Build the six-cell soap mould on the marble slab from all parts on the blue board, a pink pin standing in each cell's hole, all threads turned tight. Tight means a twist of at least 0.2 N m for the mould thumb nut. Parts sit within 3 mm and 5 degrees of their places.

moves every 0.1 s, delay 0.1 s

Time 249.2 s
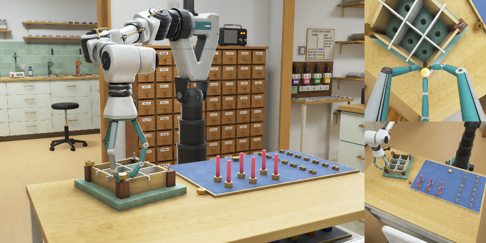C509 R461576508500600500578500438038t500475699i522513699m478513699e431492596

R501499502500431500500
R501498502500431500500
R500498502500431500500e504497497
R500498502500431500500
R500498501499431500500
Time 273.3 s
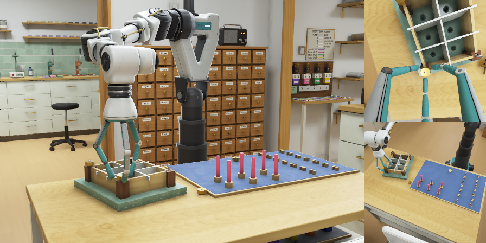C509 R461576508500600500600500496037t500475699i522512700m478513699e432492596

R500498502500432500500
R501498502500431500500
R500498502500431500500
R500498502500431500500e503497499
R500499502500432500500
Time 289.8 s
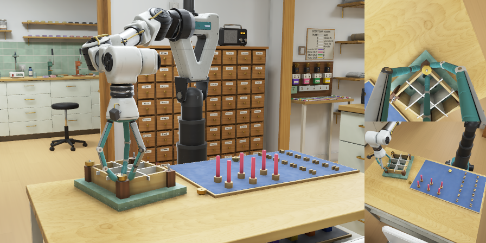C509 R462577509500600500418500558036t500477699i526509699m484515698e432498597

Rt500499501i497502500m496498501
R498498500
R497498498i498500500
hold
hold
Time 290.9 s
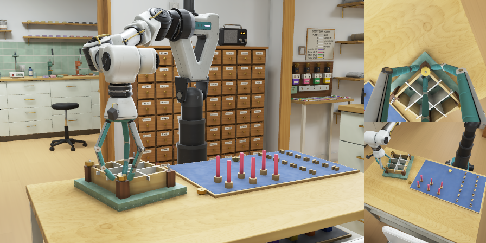C509 R461576508500600500418500557038t500475700i522512699m478513700e433498597

R494471510500499500500
R487473518500495500500
R480479526500488500500
R476486531500473500500
R474489533500459499500
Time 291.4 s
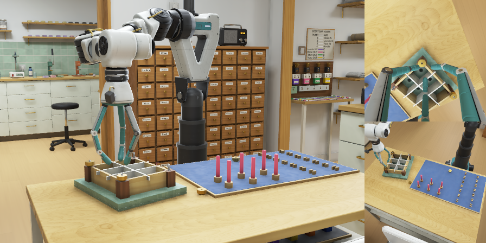C509 R457566513499600500415500553038t500475700i522512699m478513700e424492600

R472492537501450499500
R469493541501447500500
R468494541501447500500
R470495539501448500500
R473497535501453499500
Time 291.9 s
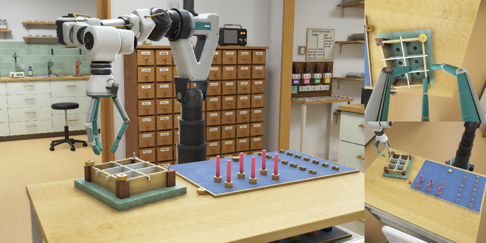C509 R444563528499600499401499485038t500475700i522512699m478513700e405476612

R476500532501460499500
R478506528500474499500
R481513525
R488517517
R494516509
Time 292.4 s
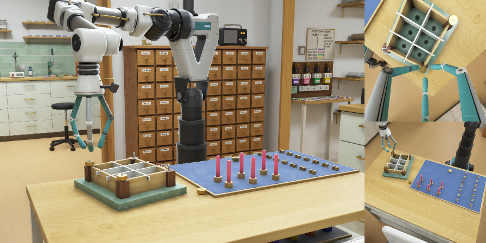C509 R434565541500600500422500437038t500475700i522512699m478513700e398459621

R499511503
R500506501
hold
R501499502500500501500
hold
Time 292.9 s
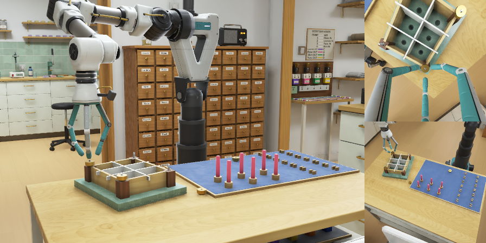C509 R432570543501600500422500437038t500475700i522512699m478513700e398459621

hold
R500498501
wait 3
R500498500
hold
hold
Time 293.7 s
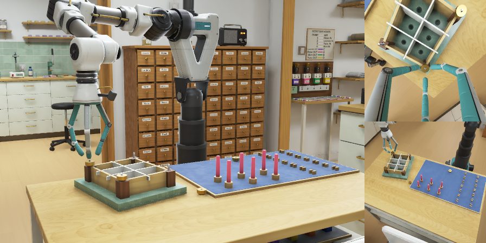C509 R432570543500600500422500437038t500475700i522512699m478513700e398459621

hold
R501502502
R500505502
R500510502
R500512502
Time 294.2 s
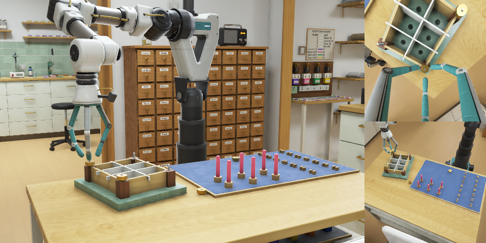C509 R432571543500600500422500437038t500475700i522512699m478513700e398460621

R501512502
R501510502
R501506502
R500503502
hold
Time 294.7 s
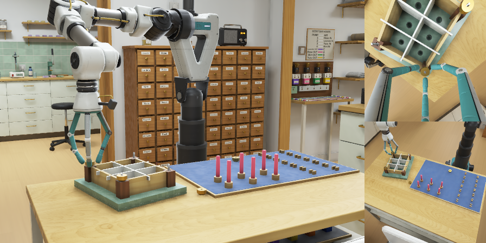C509 R432576543500600500422500437038t500475700i522512699m478513700e399462620

hold
hold
Rt500503500i498499500m502498500
Rt500506500i496498500m504497500
Rm504497500
Rt500506500i496498500m504498500
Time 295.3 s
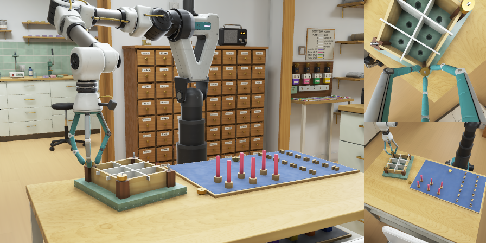C509 R432576543500600500422500437030t500479700i519511699m481511700e399462620

Rt500506500i496498500m504498500
Rt500501499i496498500m505498500
Rt500500499i496498500m501500500
Rt500515495i485491495m516491494
Rt500529490i470483486m531482485
Rt500538483i459476476m543475475
hold
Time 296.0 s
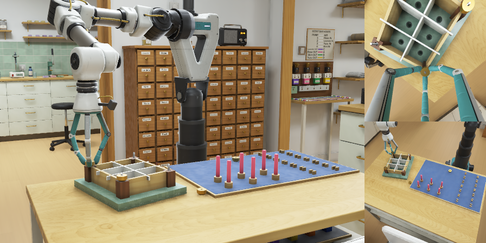C509 R432576543500600500422500437022t500483699i514509699m484508699e399462620

Rt500535484i461474477m543476476
R499498501500501500500
R499498501500509500500t500534485i462473477
R498498502500517500500
R498498503500523500500
R499498503499525500500
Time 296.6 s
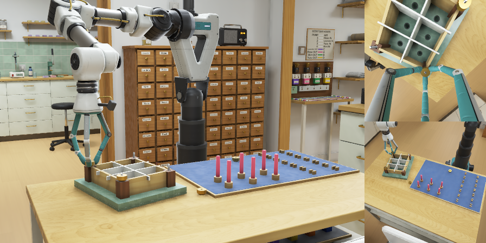C509 R432577543500600500417500444020t500485698i514508699m486509699e399462620

R499498503499525500500i458477477m540474477
R500498503500524500500i456479476m537473477
R500498503500522500500i454482476m534471478
R500498503500521500500i452484476m532469478
R500498503500520500500i451486476m530467479
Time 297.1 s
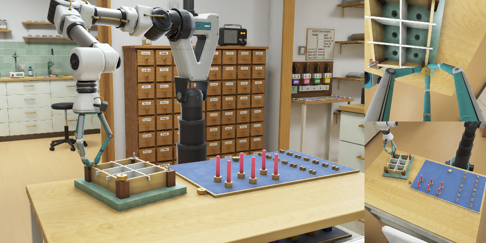C509 R432577544500600500403500477020t500485698i520503699m492513698e398461620

R501498503500518500500i450488476m528466480
R501498503500517500500i448490476m526464480
R501497503500515500500t501533486i447492476m524462480
R500497502500510500500t501533486i445494475m523460479
Rt501533486i444496475m521459479
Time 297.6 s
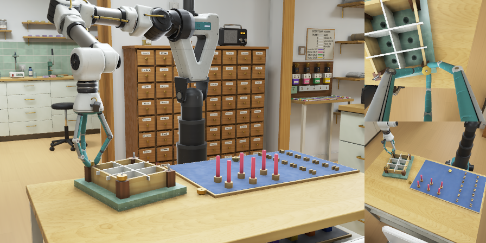C509 R432577545500600500400500504021t500486698i522500699m497514697e398461620

Rt501533486i443497475m520457479
Rt502533486i442499474m520456479
Rt502533486i441500474m519454479
Rt501525490i452496481m518466484
Rt500509497i485498496m507489496
Rt500499500i501500500m500501500
R500498502t500499500i501501500m499501500
Rt500499500i500502500m497500500
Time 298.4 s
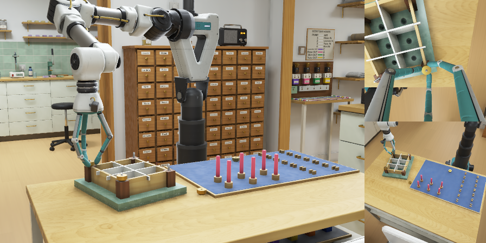C509 R432577545500600500400500507025t500484698i525499699m497515697e398460620

R501498501500501500500t500499500i500502500m497500500
Rt500495500i502506500m491502500
Rt500492500i502509500m487500501
Rt500493501i500511501m488499502
Rt500497501i497507501m492497502
Ri496503500m496498501
